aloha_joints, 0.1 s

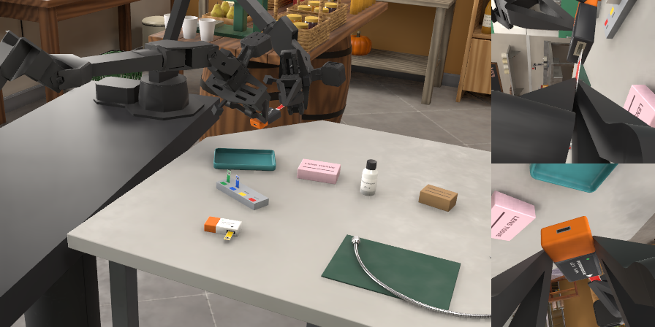R joints 58 42 50 0 44 2, 423 113 120, 37 59 -72, -84 55 2, 29. L joints 12 20 110 93 68 -49, 463 190 127, 11 -97 -20, 15 21 -97, 0. Camera 723 -1045 553, -25 88 -41, 96 29 4
[0.213, 0.350, 1.921, 1.626, 1.192, -0.849, 0.00, 1.014, 0.740, 0.876, -0.001, 0.764, 0.027, 0.44]

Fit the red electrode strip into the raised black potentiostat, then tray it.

[0.213, 0.350, 1.920, 1.627, 1.192, -0.842, 0.00, 1.014, 0.740, 0.876, -0.001, 0.764, 0.027, 0.29]
